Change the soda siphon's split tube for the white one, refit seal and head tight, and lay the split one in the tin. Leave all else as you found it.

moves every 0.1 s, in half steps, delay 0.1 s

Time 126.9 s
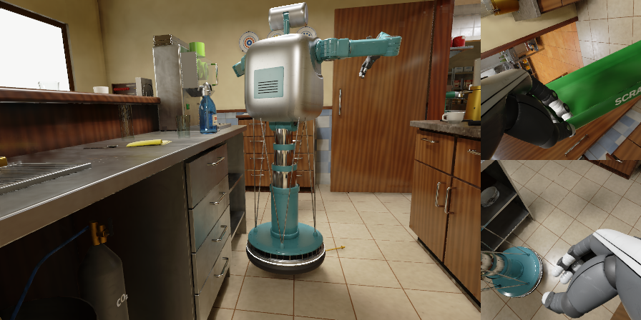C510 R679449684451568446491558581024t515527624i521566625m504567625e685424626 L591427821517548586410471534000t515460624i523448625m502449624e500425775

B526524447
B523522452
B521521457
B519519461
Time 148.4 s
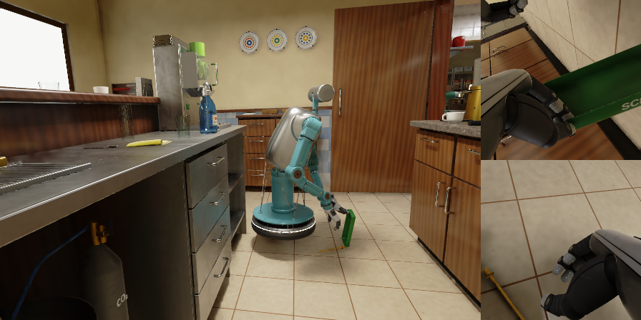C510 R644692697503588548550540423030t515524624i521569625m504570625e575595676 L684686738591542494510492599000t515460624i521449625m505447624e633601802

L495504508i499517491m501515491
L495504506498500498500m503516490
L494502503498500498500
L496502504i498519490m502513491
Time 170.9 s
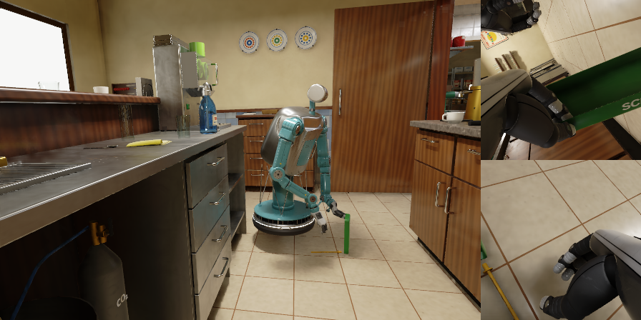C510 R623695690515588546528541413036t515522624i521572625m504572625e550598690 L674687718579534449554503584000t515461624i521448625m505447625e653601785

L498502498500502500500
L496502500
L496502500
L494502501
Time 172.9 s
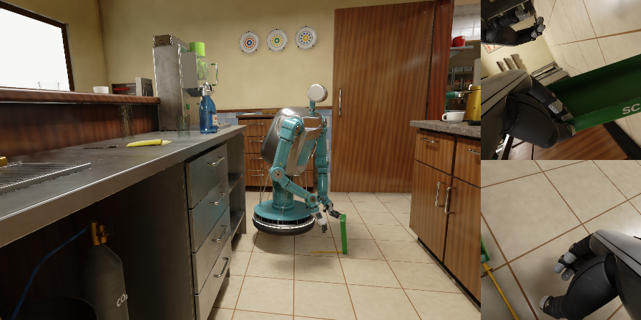C510 R623695690515588546528541413036t515522624i521572625m504572625e550598690 L668688719578534448555502583000t515461624i521448625m505447624e649601784

L498500500t504485495
hold
L500498500
hold
L500496500
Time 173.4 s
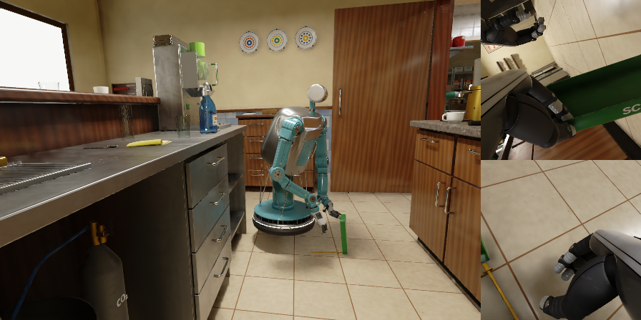C510 R623695690515588546528541413036t515522624i521572625m504572625e550598690 L668688719578534448555502583000t515461624i521448625m505447624e649601785

hold
hold
hold
hold
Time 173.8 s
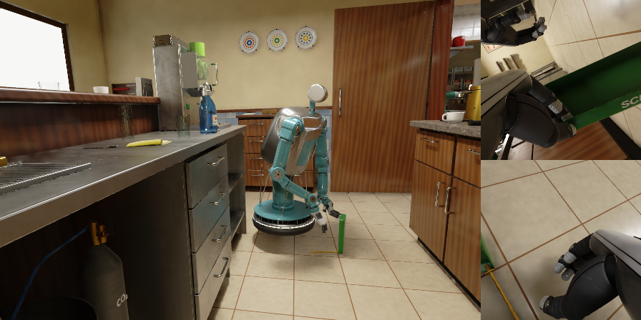C510 R623695690515588546528541413036t515522624i521572625m504572625e550598690 L667688719578534448555502583000t516461624i521448625m505447624e650601786

hold
hold
hold
hold
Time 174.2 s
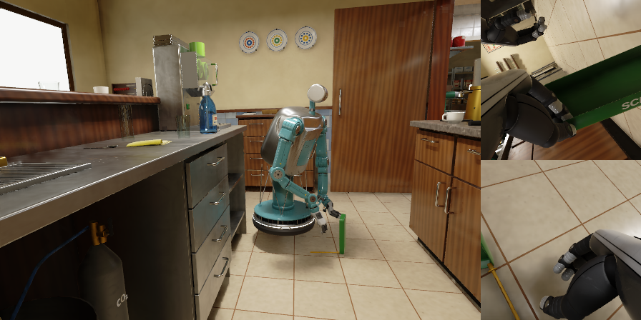C510 R623695690515588546528541413036t515522624i521572625m504572625e550598690 L667687719578534448555502583000t516461624i521448625m505447624e650601786

hold
hold
hold
hold
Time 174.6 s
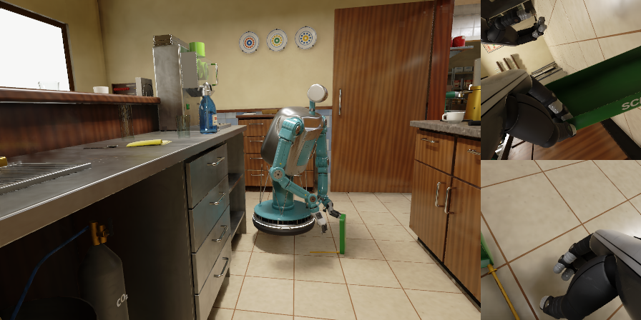C510 R623695690515588546528541413036t515522624i521572625m504572625e550598690 L667687719578534448555502583000t516461624i521448625m505447624e650601786

hold
hold
hold
hold
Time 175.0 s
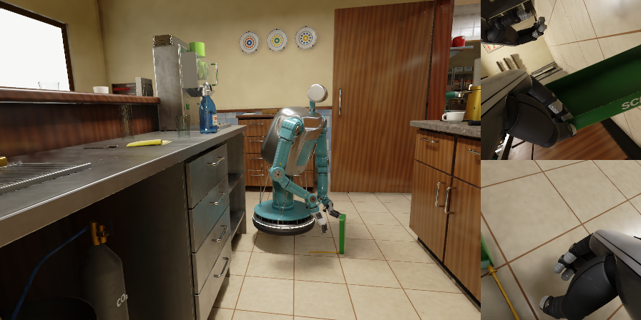C510 R623695690515588546528541413036t515522624i521572625m504572625e550598690 L667687719578534448555502583000t516461624i521448625m505447624e650601786

hold
hold
hold
hold
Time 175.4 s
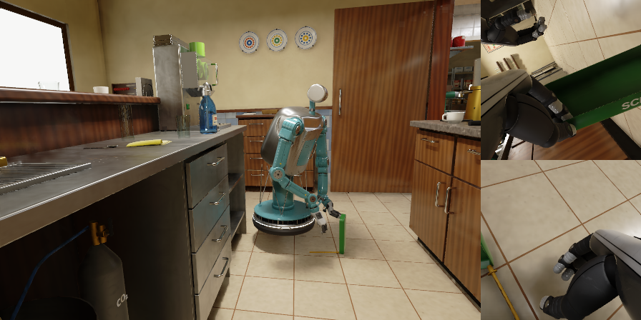C510 R623695690515588546528541413036t515522624i521572625m504572625e550598690 L667687719578534448555502583000t516461624i521448625m505447624e650601786

L498500500
L498500498
L496500498
L496500498
L494500499
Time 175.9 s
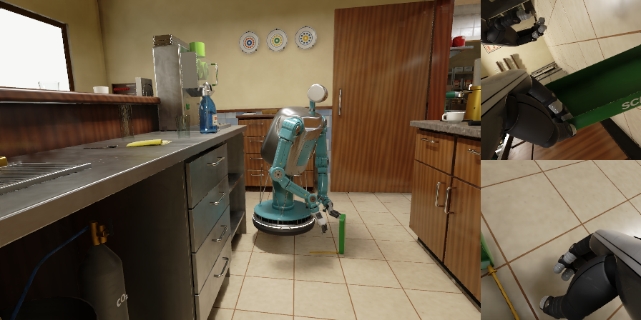C510 R623695690515588546528541413036t515522624i521572625m504572625e550598690 L667688718578534448555502583000t516461624i521448625m505447624e649601785

L494500499
L496500500
L496498500
L494498501
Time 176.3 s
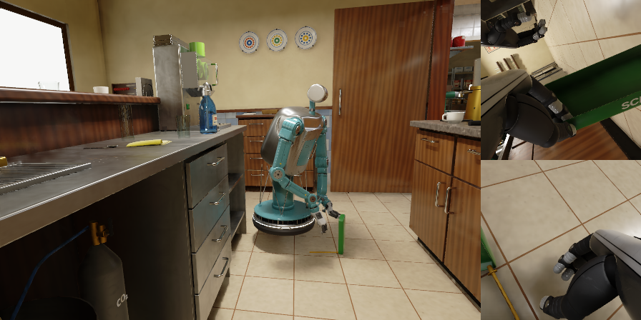C510 R623695690515588546528541413036t515522624i521572625m504572625e550598690 L666688718578534447555502583000t516461624i521448625m505447624e648601785

L494500501
L494500501
L494500501
hold
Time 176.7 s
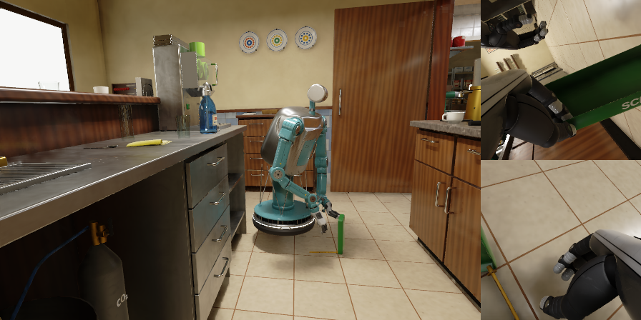C510 R623695690515588546528541413036t515522624i521572625m504572625e550598690 L665688718578534448555502583000t516461624i521448625m505447624e648601785

L496498500
L496498500
hold
hold
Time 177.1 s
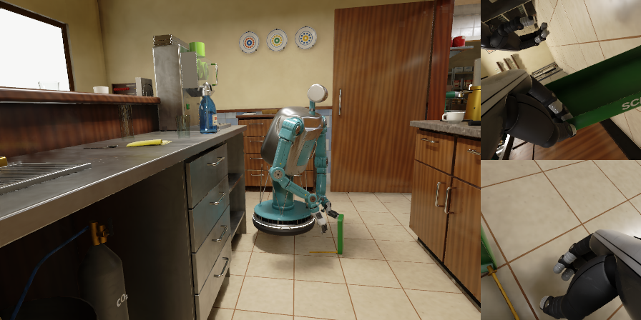C510 R623695690515588546528541413036t515522624i521572625m504572625e550598690 L664688718578534448555503583000t516461624i521448625m505447624e647601785

hold
hold
hold
hold
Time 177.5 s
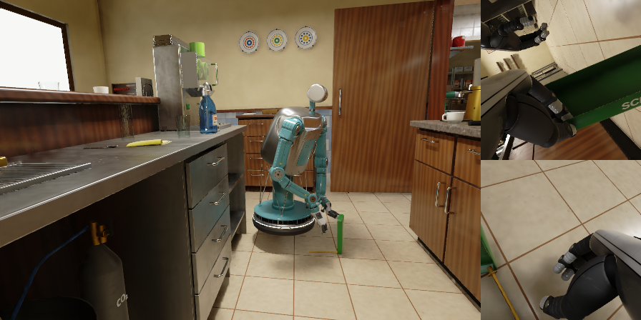C510 R623695690515588546528541413036t515522624i521572625m504572625e550598690 L664688718578534448555502583000t516461624i521448625m505447624e647601785

L498498500
R498500498 L498496500
R496502498
R496502498 L498494500500498500500
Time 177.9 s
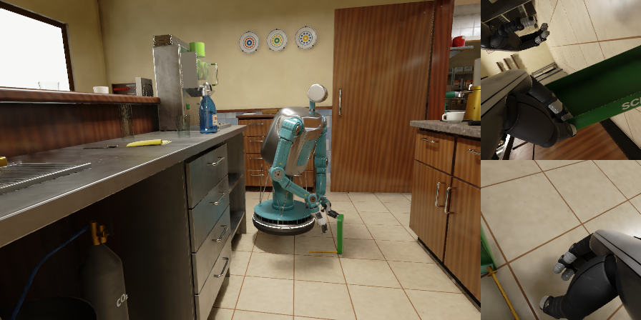C510 R623695690515588546528541413036t515522624i521572625m504572625e550598690 L664687718578534448555502583000t516461624i521448625m505447624e648601786

R496504498 L498492498
R496504498 L498492496502498500500
R494504497 L498492496
R494504497 L496492494502496500500
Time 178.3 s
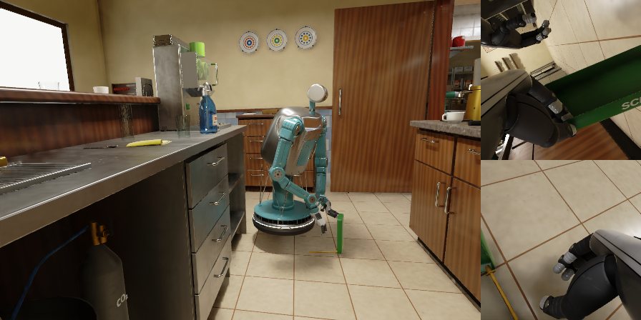C510 R622695690515588546528541413036t515522624i521572625m504572625e550598690 L663686718579535449554501584000t516461624i521448625m505447624e649601789

R494506497 L496490494504494500500
R494506497 L497490492506494499500
R494504497 L497490490504494500500
R494504497 L497490488504494500500
